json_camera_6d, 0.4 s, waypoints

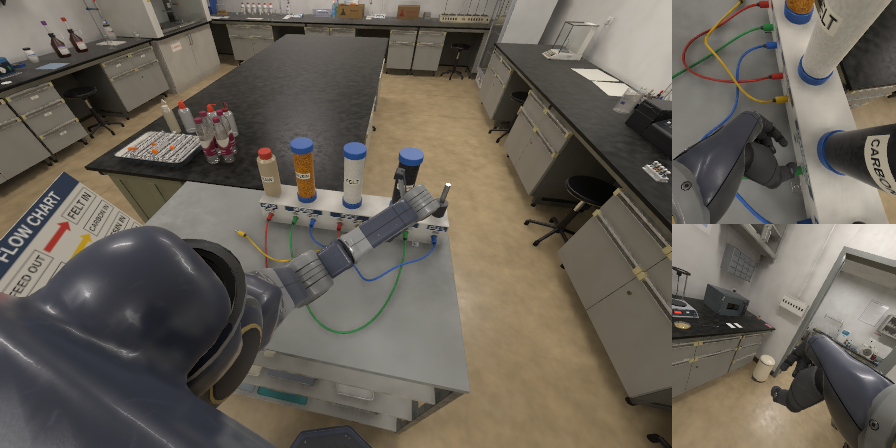R 525 509 107, 35 89 31, 17 27 -95, 15, tips 15 26 124, 15 69 126, 7 43 74, -10 40 66, -22 39 59. L 184 5 817, 47 15 87, 86 -31 -41, 15, tips 14 -26 124, 15 -69 125, 6 -43 74, -10 -40 66, -21 -39 60. Base. Head 39 46. Camera 692, 0 -69 -72
{"right": {"position": [0.525, 0.509, 0.107], "rotation": [0.923, -0.381, 0.056, 0.167, 0.266, -0.949], "gripper": 0.015, "thumb": [0.015, 0.026, 0.124], "index": [0.015, 0.069, 0.126], "middle": [0.007, 0.043, 0.074], "ring": [-0.010, 0.040, 0.066], "little": [-0.022, 0.039, 0.059]}, "left": {"position": [0.184, 0.005, 0.817], "rotation": [-0.204, -0.941, 0.271, 0.858, -0.305, -0.414], "gripper": 0.015, "thumb": [0.014, -0.026, 0.124], "index": [0.015, -0.069, 0.125], "middle": [0.006, -0.043, 0.074], "ring": [-0.010, -0.040, 0.066], "little": [-0.021, -0.039, 0.060]}, "base": [0.000, 0.000, 0.000], "head": [0.679, 0.802]}

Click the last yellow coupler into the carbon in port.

{"right": {"position": [0.524, 0.508, 0.106], "rotation": [0.923, -0.382, 0.054, 0.166, 0.266, -0.950], "gripper": 0.015, "thumb": [0.015, 0.025, 0.125], "index": [0.015, 0.069, 0.126], "middle": [0.007, 0.043, 0.074], "ring": [-0.010, 0.040, 0.066], "little": [-0.021, 0.039, 0.060]}, "left": {"position": [0.024, 0.003, 0.822], "rotation": [-0.365, -0.912, 0.188, 0.914, -0.390, -0.115], "gripper": 0.016, "thumb": [0.014, -0.025, 0.124], "index": [0.015, -0.069, 0.125], "middle": [0.006, -0.043, 0.074], "ring": [-0.010, -0.040, 0.066], "little": [-0.021, -0.039, 0.060]}, "base": [0.000, 0.000, 0.000], "head": [0.678, 0.802]}
